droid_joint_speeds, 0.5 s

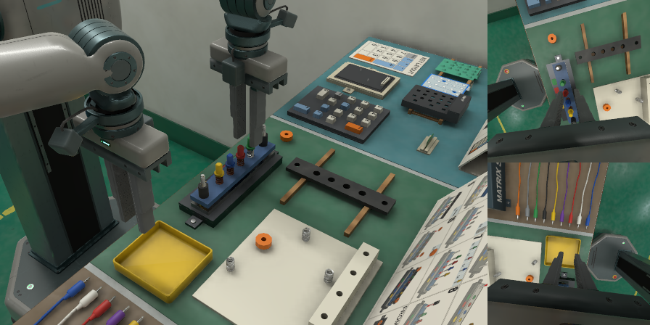R joints 108 50 -102 123 -80 85 -16, 498 -241 112, 0 0 -100, -100 4 0, 28. L joints 112 18 -108 110 -73 74 -12, 521 20 114, 1 0 -100, 99 -14 0, 28. Torso joints 597. Base. Camera 904 -568 622, -43 65 -63, 83 56 0

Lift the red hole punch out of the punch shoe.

[0.00, 0.00, 0.00, 0.00, 0.00, 0.00, 0.00, 0.78, -0.01, -0.01, -0.01, 0.03, -0.02, -0.02, 0.10, 0.78, 0.000, 0.000, 0.000, 0.000]
